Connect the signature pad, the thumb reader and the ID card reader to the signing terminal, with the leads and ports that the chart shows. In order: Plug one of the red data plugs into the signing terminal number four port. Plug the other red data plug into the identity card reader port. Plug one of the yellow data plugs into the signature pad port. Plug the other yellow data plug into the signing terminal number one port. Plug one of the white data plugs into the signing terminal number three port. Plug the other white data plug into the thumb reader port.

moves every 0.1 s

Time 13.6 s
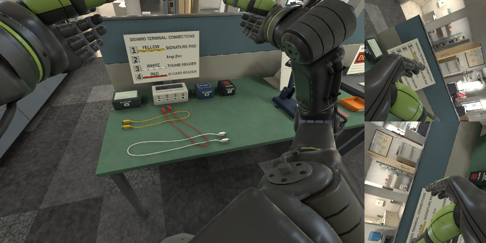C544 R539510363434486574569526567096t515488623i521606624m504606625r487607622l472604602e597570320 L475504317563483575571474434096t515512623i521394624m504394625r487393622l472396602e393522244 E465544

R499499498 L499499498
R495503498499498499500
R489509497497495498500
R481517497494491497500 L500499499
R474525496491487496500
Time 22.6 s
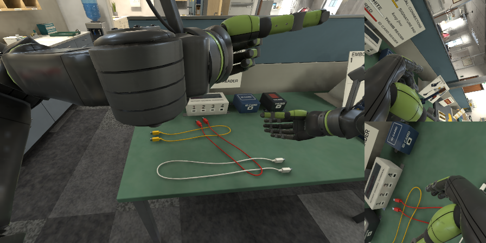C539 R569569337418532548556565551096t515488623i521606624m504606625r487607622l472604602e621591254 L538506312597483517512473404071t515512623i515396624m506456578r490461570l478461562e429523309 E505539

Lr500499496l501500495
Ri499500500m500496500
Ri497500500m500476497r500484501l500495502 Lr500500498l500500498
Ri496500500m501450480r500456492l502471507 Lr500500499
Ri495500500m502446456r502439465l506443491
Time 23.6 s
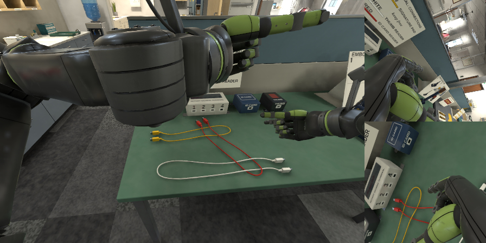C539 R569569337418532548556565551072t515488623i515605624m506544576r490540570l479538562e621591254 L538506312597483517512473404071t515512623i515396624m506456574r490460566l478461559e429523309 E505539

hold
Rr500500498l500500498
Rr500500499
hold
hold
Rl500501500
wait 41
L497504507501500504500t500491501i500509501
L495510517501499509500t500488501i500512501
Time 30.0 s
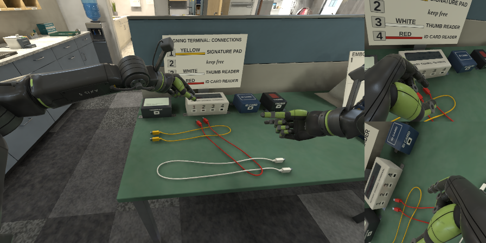C539 R569568337418532548556565551072t515488623i515605624m506544574r490540566l478539559e621591254 L512563364575566497500496400014t515474624i515433625m506456574r490459566l479461559e407539305 E505539

L471540517503509511500
L471540516503509510500
L472539514503508509500
L475532510503507507500
L482522507502505505500
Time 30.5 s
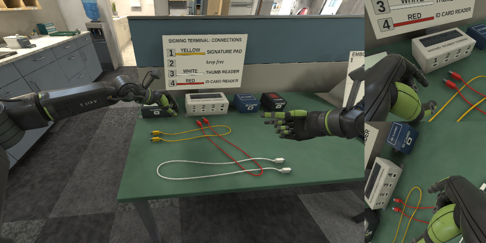C539 R569568337418532548556565551072t515488623i515605624m506544574r490540566l478539559e621591254 L497585372562578490484500401015t515475624i515433625m506456575r490460566l479461559e403547304 E505539

L491511503501503503500
hold
hold
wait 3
L500498499
hold
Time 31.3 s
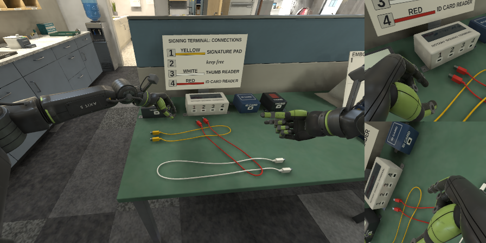C539 R569568337418532548556565551072t515488623i515605624m506544574r490540566l478539559e621591254 L494588374559580489482500402015t515475624i515433625m506456575r490460566l479461559e403549304 E505539

hold
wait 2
R499498500501500500500
R498496503502499499500
R497495506504499498500
R497493510507499497500e500498504 L499499499
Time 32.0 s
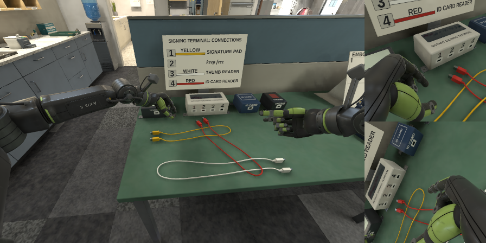C539 R568567339419532549557562554072t515488623i515605624m506544574r490540566l478539559e621591255 L494588374559580489482500402015t515475624i515433625m506456575r490460566l479461559e403549304 E505539

R496490513509498497500e500496504
R495488516511497495500e499496506
R493486518514497494500e498497508
R491483520516496492500e497497510
R490481521518496490500e497495511
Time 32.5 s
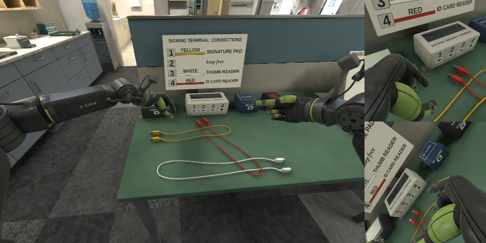C539 R565560350419529551558539571072t515488623i515605624m506544574r490540566l478539559e620589259 L494588373559580489482500402015t515475624i515433625m506456575r490460566l479461559e403549304 E505539

R489479522520496488500e497494511
R487477523522495486500e497493512
R485474523524495484500e496491514
R482473521526495482500e496491514
R478473519528494479500e495491514
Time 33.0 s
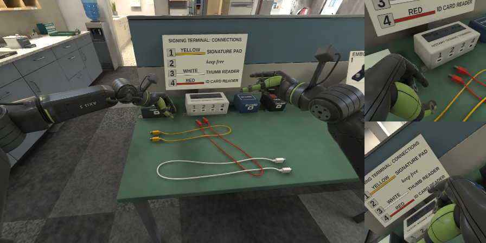C539 R557547363423530556554486583072t515488623i515605624m506544574r490540566l478539559e618584266 L494588373559580489482500402015t515475624i515433625m506456575r490460566l479461559e403549304 E505539

R475472517530494476500e495488515
R471472513533494473500e495486515
R467474509534493470500e494487515
R463477504535493468500e493484516
R459481500537492466500e494482515
